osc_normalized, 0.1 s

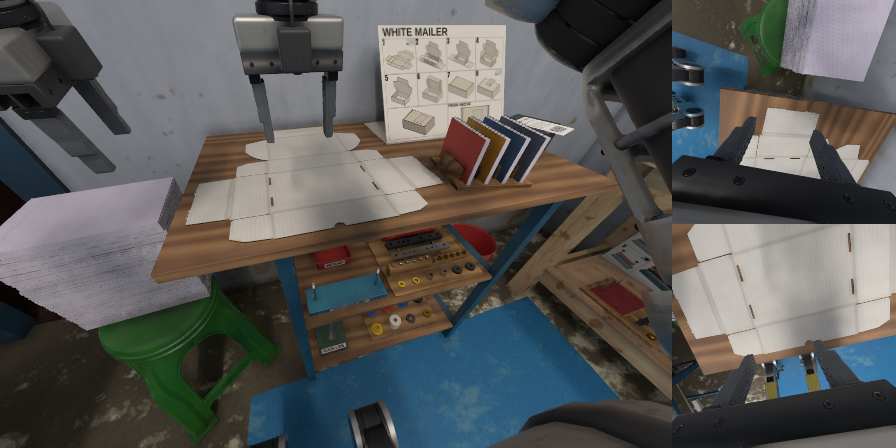R 453 -55 997, 6 0 -100, 0 -100 0, 73. L 471 188 996, 24 -1 -97, 97 0 25, 69. Base. Head -15 42. Camera 121 -21 1111, 72 -19 -67, -26 -97 0

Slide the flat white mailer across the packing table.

[0.076, -0.118, -0.040, -0.002, -0.030, 0.000, -0.11, 0.074, -0.043, -0.044, 0.006, -0.005, 0.007, 0.00, 0.000, 0.000, 0.000, 0.000, 0.000]
